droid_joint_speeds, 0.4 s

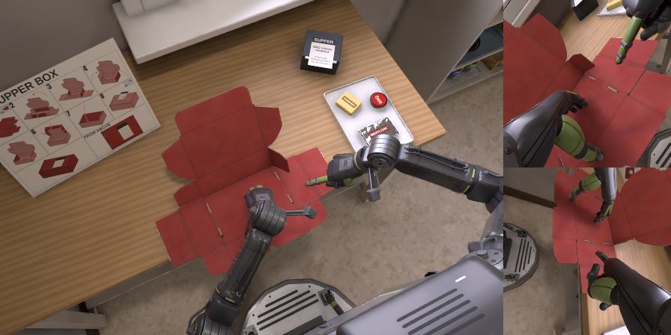R joints 27 55 -46 112 61 -69 -13, 380 -239 827, -15 -24 -96, 54 79 -28, 0, tips 29 83 80, 26 144 97, 6 40 64, -10 38 59, -13 28 93. L joints 22 8 -48 105 6 -90 31, 402 -1 817, -15 9 -98, -93 32 17, 90, tips 15 5 124, 21 -98 125, 4 -102 125, -13 -99 121, -28 -99 105. Torso joints 464. Base. Camera 148 166 1885, 34 -17 -92, -42 -91 1

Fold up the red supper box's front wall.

[-0.47, 0.28, 0.06, 0.46, -0.31, 0.40, 0.43, 1.00, 0.000, 0.000, 0.000, 0.000, 0.000, 0.000, 0.000, 0.000, 0.000, 0.000, 0.000, 0.000, 0.000, 0.000, 0.000, 0.26, 0.13, 0.05, -0.17, 0.58, 0.02, -0.67, 0.08, 0.000, 0.000, 0.000, 0.000, 0.000, 0.000, 0.000, 0.000, 0.000, 0.000, 0.000, 0.000, 0.000, 0.000, 0.000, 0.000, 0.000, 0.000, 0.000]
